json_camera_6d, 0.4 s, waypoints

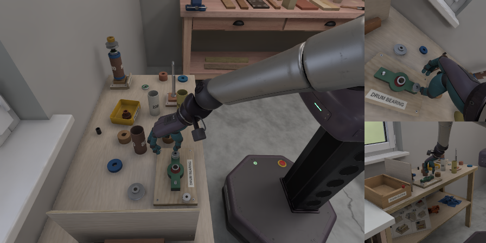R -50 86 640, -2 71 70, -100 -4 1, 38, tips 8 19 124, 24 72 125, 6 73 126, -10 40 66, -21 40 59. Base. Camera 572, 2 -71 -70
{"arm": {"position": [-0.050, 0.086, 0.640], "rotation": [-0.030, 0.703, -0.710, -0.999, -0.037, 0.006], "gripper": 0.038, "thumb": [0.008, 0.019, 0.124], "index": [0.024, 0.072, 0.125], "middle": [0.006, 0.073, 0.126], "ring": [-0.010, 0.040, 0.066], "little": [-0.021, 0.040, 0.059]}, "base": [0.000, 0.000, 0.000]}

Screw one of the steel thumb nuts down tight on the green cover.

{"arm": {"position": [-0.040, 0.093, 0.636], "rotation": [0.001, 0.706, -0.708, -1.000, -0.014, -0.015], "gripper": 0.044, "thumb": [0.018, 0.014, 0.125], "index": [0.024, 0.073, 0.125], "middle": [0.006, 0.073, 0.125], "ring": [-0.010, 0.040, 0.066], "little": [-0.021, 0.040, 0.059]}, "base": [0.000, 0.000, 0.001]}
